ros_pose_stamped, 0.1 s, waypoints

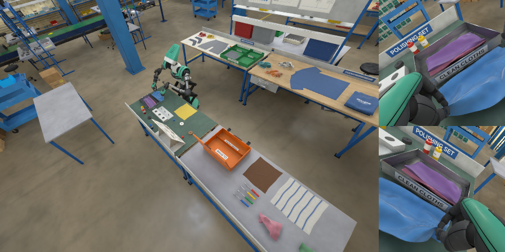R 473 -101 66, 2 18 -98, 100 7 3, 0, tips 16 45 122, 16 59 124, 7 45 63, -10 42 56, -22 42 51. L 465 94 68, 2 -17 -99, -100 7 -3, 0, tips 15 -36 124, 17 -49 124, 7 -45 63, -10 -43 56, -22 -42 51. Base. Camera 1298 1946 1656, -35 -53 -78, -74 66 -12
right_pose: {position: {x: 0.4727, y: -0.1006, z: 0.0659}, orientation: {x: -0.677, y: -0.730, z: -0.072, w: 0.055}}
right_gripper: {position: 0.0000}
right_thumb: {thumb_x: 0.0159, thumb_y: 0.0452, thumb_z: 0.1216}
right_index: {index_x: 0.0159, index_y: 0.0590, index_z: 0.1237}
right_middle: {middle_x: 0.0070, middle_y: 0.0446, middle_z: 0.0631}
right_ring: {ring_x: -0.0104, ring_y: 0.0425, ring_z: 0.0559}
right_little: {little_x: -0.0218, little_y: 0.0418, little_z: 0.0511}
left_pose: {position: {x: 0.4654, y: 0.0940, z: 0.0678}, orientation: {x: 0.678, y: -0.730, z: 0.068, w: 0.052}}
left_gripper: {position: 0.0000}
left_thumb: {thumb_x: 0.0151, thumb_y: -0.0364, thumb_z: 0.1242}
left_index: {index_x: 0.0172, index_y: -0.0493, index_z: 0.1242}
left_middle: {middle_x: 0.0068, middle_y: -0.0448, middle_z: 0.0627}
left_ring: {ring_x: -0.0100, ring_y: -0.0432, ring_z: 0.0559}
left_little: {little_x: -0.0218, little_y: -0.0417, little_z: 0.0507}
base: {forward: 0.0000, left: 0.0000, turn_left: 0.000}

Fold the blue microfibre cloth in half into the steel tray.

right_pose: {position: {x: 0.4727, y: -0.1006, z: 0.0809}, orientation: {x: -0.680, y: -0.728, z: -0.070, w: 0.054}}
right_gripper: {position: 0.0007}
right_thumb: {thumb_x: 0.0170, thumb_y: 0.0570, thumb_z: 0.1165}
right_index: {index_x: 0.0180, index_y: 0.0466, index_z: 0.1193}
right_middle: {middle_x: 0.0069, middle_y: 0.0447, middle_z: 0.0632}
right_ring: {ring_x: -0.0106, ring_y: 0.0428, ring_z: 0.0556}
right_little: {little_x: -0.0213, little_y: 0.0415, little_z: 0.0513}
left_pose: {position: {x: 0.4687, y: 0.0977, z: 0.0828}, orientation: {x: 0.680, y: -0.729, z: 0.067, w: 0.053}}
left_gripper: {position: 0.0007}
left_thumb: {thumb_x: 0.0170, thumb_y: -0.0559, thumb_z: 0.1169}
left_index: {index_x: 0.0200, index_y: -0.0342, index_z: 0.1170}
left_middle: {middle_x: 0.0068, middle_y: -0.0448, middle_z: 0.0626}
left_ring: {ring_x: -0.0102, ring_y: -0.0435, ring_z: 0.0557}
left_little: {little_x: -0.0214, little_y: -0.0417, little_z: 0.0507}
base: {forward: 0.0000, left: -0.0006, turn_left: 0.000}
